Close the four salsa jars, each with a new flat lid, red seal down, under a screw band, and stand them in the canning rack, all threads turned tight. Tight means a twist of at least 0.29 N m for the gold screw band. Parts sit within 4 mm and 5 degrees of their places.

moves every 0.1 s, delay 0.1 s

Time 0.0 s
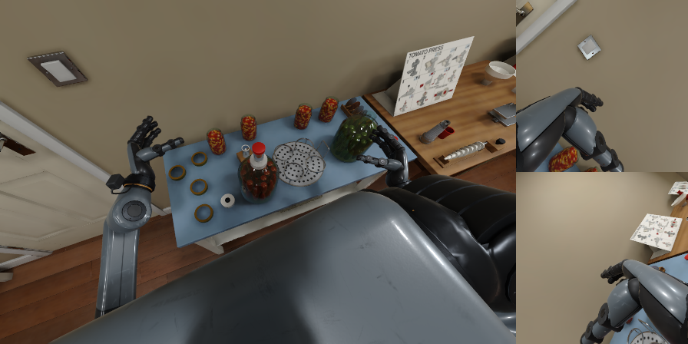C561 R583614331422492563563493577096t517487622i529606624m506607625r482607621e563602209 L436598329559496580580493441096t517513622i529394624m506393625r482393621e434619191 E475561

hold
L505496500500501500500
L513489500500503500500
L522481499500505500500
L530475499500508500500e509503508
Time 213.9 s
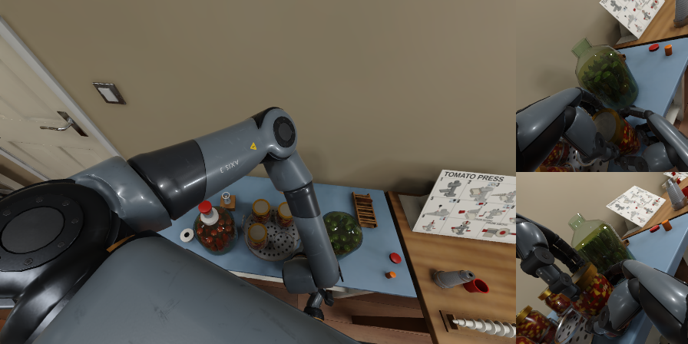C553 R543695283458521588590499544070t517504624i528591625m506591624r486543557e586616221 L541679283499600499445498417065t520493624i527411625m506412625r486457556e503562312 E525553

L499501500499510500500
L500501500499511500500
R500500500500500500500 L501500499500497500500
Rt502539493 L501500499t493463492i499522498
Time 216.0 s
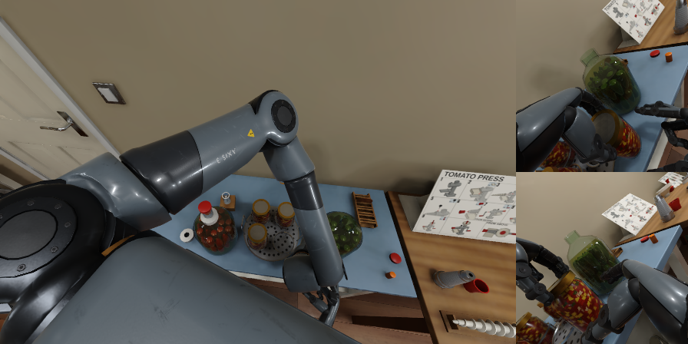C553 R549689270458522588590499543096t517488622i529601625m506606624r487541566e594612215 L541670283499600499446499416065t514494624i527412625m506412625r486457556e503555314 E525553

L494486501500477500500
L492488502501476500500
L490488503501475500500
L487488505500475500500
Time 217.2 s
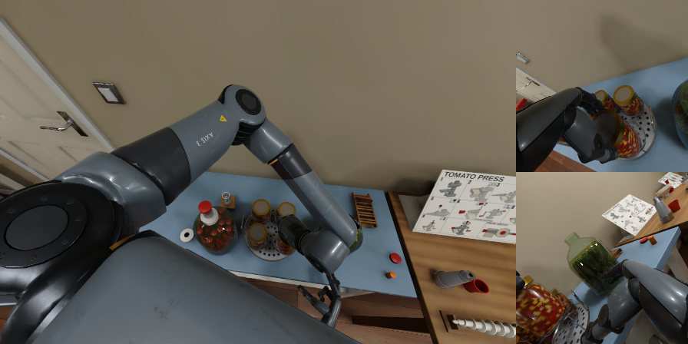C553 R549689269458521588590499543096t517488622i529601625m506606624r487541566e594612214 L526658299500600500553500415065t516494624i527412625m506412625r486457556e489558323 E525553

L497508510500487500500
L499509504500493500500
L500507501501497500500
hold
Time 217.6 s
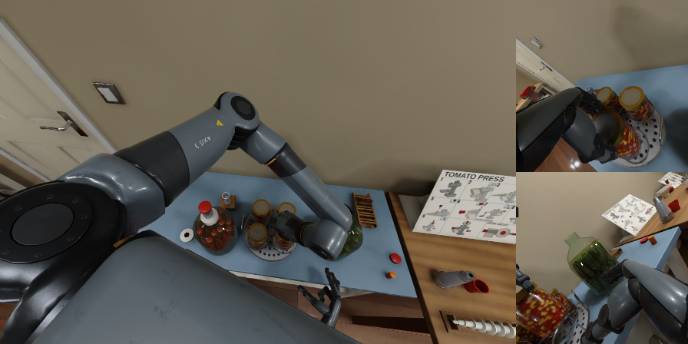C553 R549689269458521588590499543096t517488622i529601625m506606624r487541566e594612214 L524662303499600500567500426065t517494624i527412625m506412625r486457556e486562324 E525553

L499499499500500500500
hold
hold
hold
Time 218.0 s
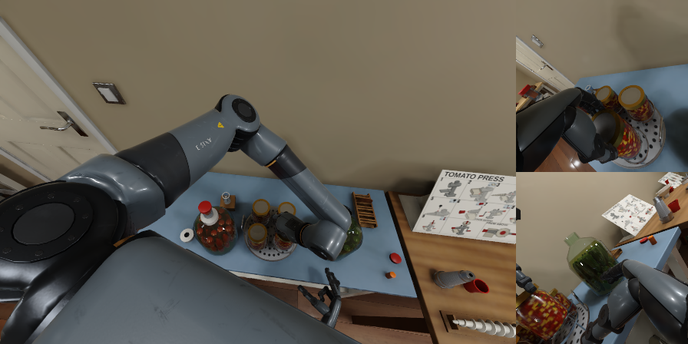C553 R549689269458521588590499543096t517488622i529601625m506606624r487541566e594612214 L524663303499600500567501426065t516494624i527412625m506412625r486457556e486563324 E525553

L501504498501500499500t505462493e498508499
L502512497501500498500e500512497
L502516498501500498500
L501517499
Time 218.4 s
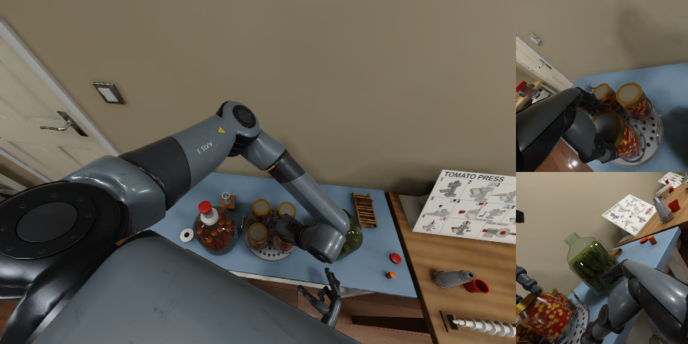C553 R549689269458521588590499543096t517488622i529601625m506606624r487541566e594612214 L525667302501600501567500426065t518494624i527412625m506413625r486457556e486566323 E525553

L500516500
L500514499
L499510499
L499508500
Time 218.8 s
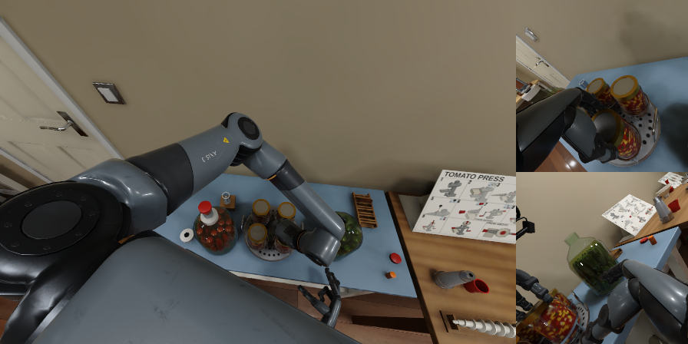C553 R549689269458521588590499543096t517488622i529601625m506606624r487541566e594612214 L525675302501600502567500426065t518494624i527412625m506413625r486457556e487571321 E525553

L500506500
L500505499
L500502499
hold
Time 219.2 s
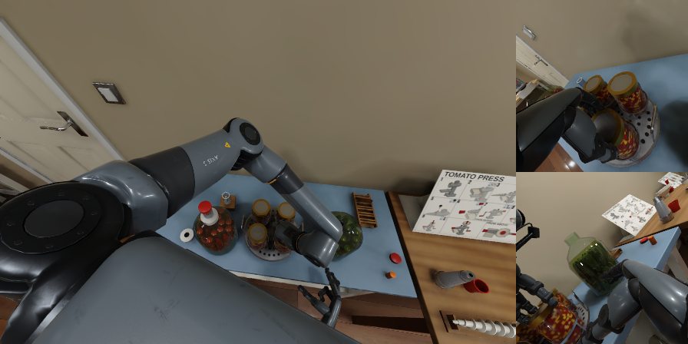C553 R549689269458521588590499543096t517488622i529602625m506606624r487541566e594612214 L525678303502600502567500426065t518494624i527412625m506412625r486457556e488574319 E525553

hold
L500498500
hold
hold
hold
Lt502462493
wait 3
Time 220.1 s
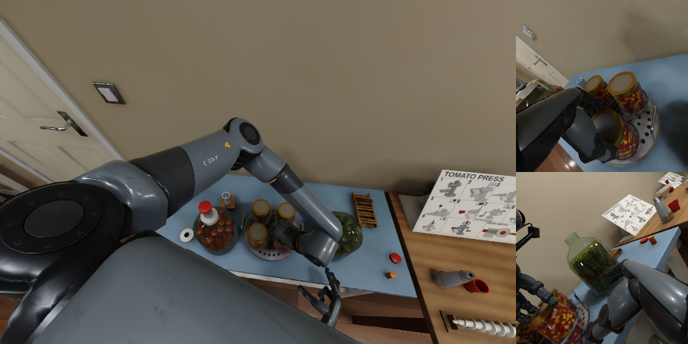C553 R549689269458521588590499543096t517488622i529602625m506606624r487541566e594612214 L525678303502600502567500426065t518494624i527412625m506412625r486457556e488574320 E525553

L499501499t501473497i499514499m500512498
L499502499t500492500i500504500m500504500
Lt500501500i500499500m500499500
Lt500501500i500499500m500499500
Lt500501500i500499500m500498500
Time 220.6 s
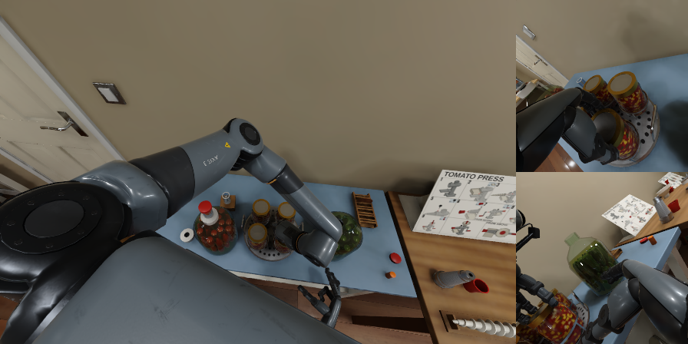C553 R549689269458521588590499543096t517488622i529602625m506606624r487541566e594612214 L525678303502600502567500426069t518496624i528410624m506411625r486457556e488574320 E525553

L500499499t500502500i500498500m500498500
L500491499t500507499i501494500m500494500r500501502
L499482499t500510500i501492501m500490500r500502506
L499474498t499507500i501492500m500493500r500503507
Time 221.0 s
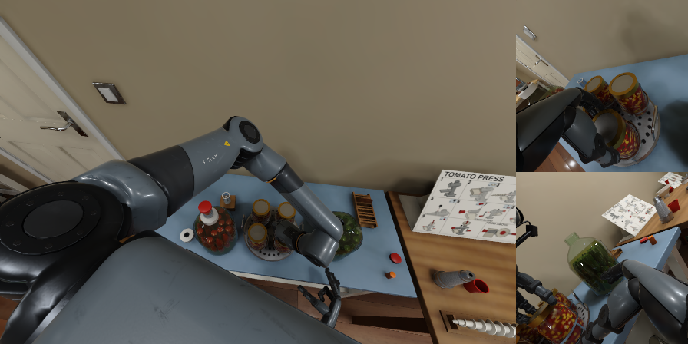C553 R549689269458521588590499543096t517488622i529602625m506606624r487541566e594612214 L525676302502600502567500426079t518501623i528405624m506406625r487458557e488573320 E525553

L498469495t499502500i500498500m500498500r500502506
L496467491i500502500r500500505
L495469488
L496475489
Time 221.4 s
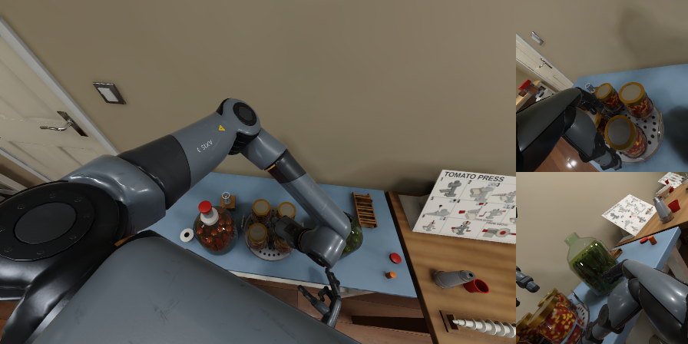C553 R549689269458521588590499543096t517488622i529602625m506606624r487541566e594612214 L524662299502600502567500426087t517505623i528402625m506402625r487460565e486565323 E525553

L498483493r500500501
L499492496
hold
L500500500
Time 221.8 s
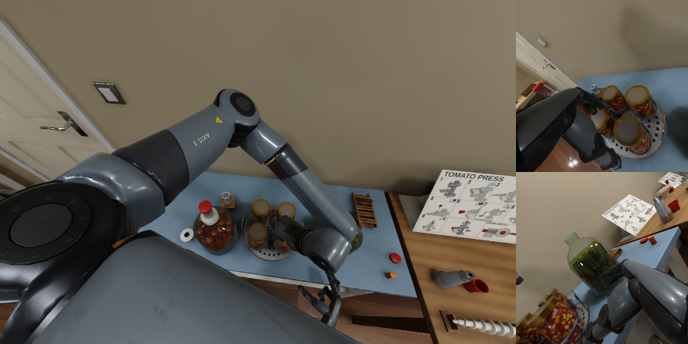C553 R549689269458521588590499543096t517488622i529603625m506606624r487541566e594612214 L523656297502600502567500426086t517505623i528402625m506402625r487460567e486561325 E525553

hold
hold
hold
hold
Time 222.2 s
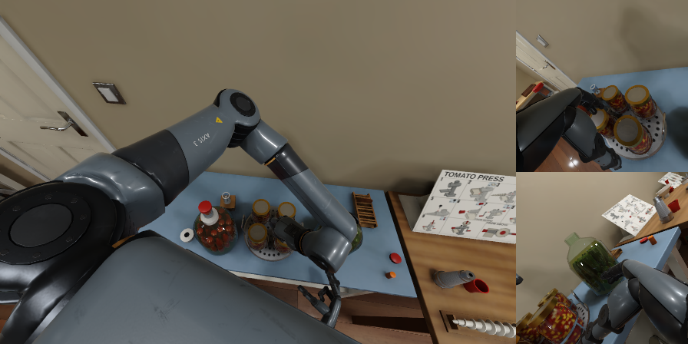C553 R549689269458521588590499543096t517488622i529603625m506606624r487541566e594612214 L523656297502600502567500426086t517505623i528402625m506402625r487460567e486561324 E525553

hold
hold
hold
hold
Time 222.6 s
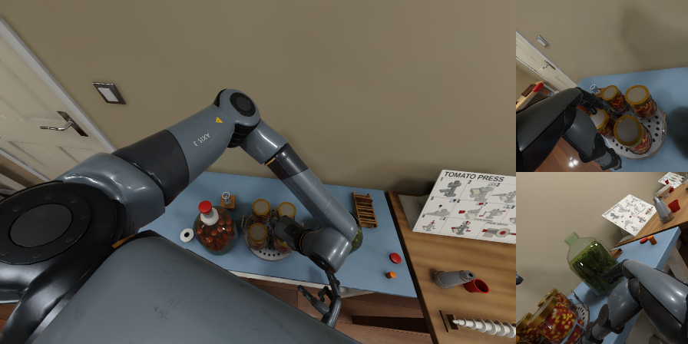C553 R549689269458521588590499543096t517488622i529603625m506606624r487541566e594612214 L523656297502600502567500426086t517505623i528402625m506402625r487460567e486561324 E525553

done
